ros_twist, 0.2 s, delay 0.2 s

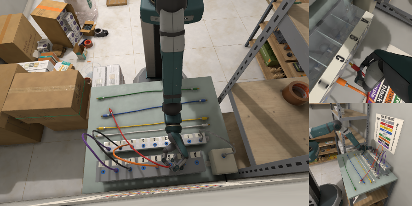R 828 20 145, 79 -54 -29, 57 82 0, 0, tips 17 37 106, 19 54 108, 7 45 63. Base. Camera 884 -10 827, -44 -3 -90, -1 100 -3

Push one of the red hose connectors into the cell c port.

twist: {linear: {x: 0.003, y: 0.002, z: 0.003}, angular: {x: 0.00, y: 0.00, z: 0.00}}
gripper: {position: 0.000}
thumb: {thumb_x: -0.002, thumb_y: -0.013, thumb_z: 0.008}
index: {index_x: -0.002, index_y: 0.012, index_z: 0.008}
middle: {middle_x: 0.000, middle_y: 0.000, middle_z: 0.000}
cmd_vel: {linear: {x: 0.000, y: 0.000}, angular: {z: 0.00}}
